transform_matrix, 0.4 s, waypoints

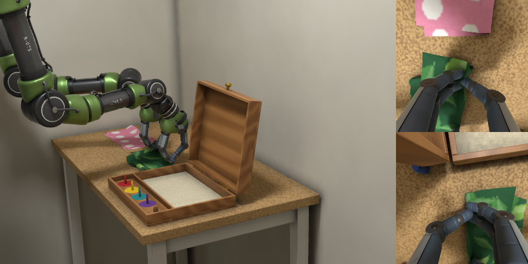R 562 -134 24, 0 0 -100, -100 5 0, 0, tips 0 10 138, 12 16 144, -12 15 144. L 556 27 25, 0 0 -100, 100 -5 0, 0, tips 0 5 145, 12 -6 146, -12 -5 147. Base. Camera -207 -1910 674, 41 87 -28, 90 -44 -4
right matrix: -0.055 -0.999 -0.002 0.562 -0.999 0.055 -0.002 -0.134 0.002 0.002 -1.000 0.024; gripper: 0.000; thumb: 0.000 0.010 0.138; index: 0.012 0.016 0.144; middle: -0.012 0.015 0.144
left matrix: 0.054 0.999 0.000 0.556 0.999 -0.054 0.000 0.027 0.000 0.000 -1.000 0.025; gripper: 0.000; thumb: 0.000 0.005 0.145; index: 0.012 -0.006 0.146; middle: -0.012 -0.005 0.147
base: 0.000 0.000 0.000

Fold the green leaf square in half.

right matrix: -0.055 -0.999 0.001 0.562 -0.999 0.055 -0.002 -0.134 0.002 -0.002 -1.000 0.024; gripper: 0.028; thumb: 0.000 -0.023 0.145; index: 0.012 0.022 0.147; middle: -0.012 0.022 0.147
left matrix: 0.054 0.999 0.004 0.556 0.999 -0.054 -0.001 0.027 -0.001 0.004 -1.000 0.024; gripper: 0.031; thumb: 0.000 0.025 0.145; index: 0.012 -0.023 0.146; middle: -0.012 -0.023 0.146
